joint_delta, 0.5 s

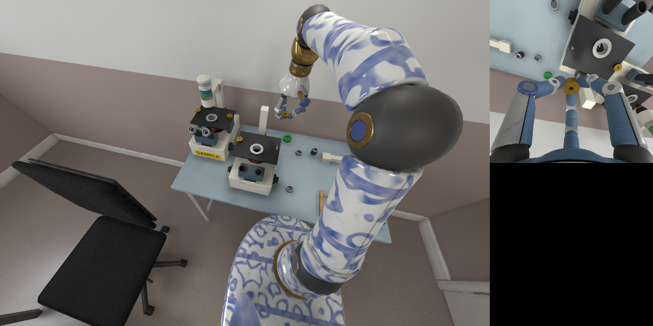R joints -6 15 9 81 0 82 -64, 502 111 335, 2 5 -100, 20 98 6, 20, tips 0 -18 146, 16 9 146, -15 9 146. Torso joints 465. Base. Camera 10 165 717, 55 11 -83, 19 -98 0

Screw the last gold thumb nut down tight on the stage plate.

R513471511643509397417485t500524486i472482479m528483480 B500500500
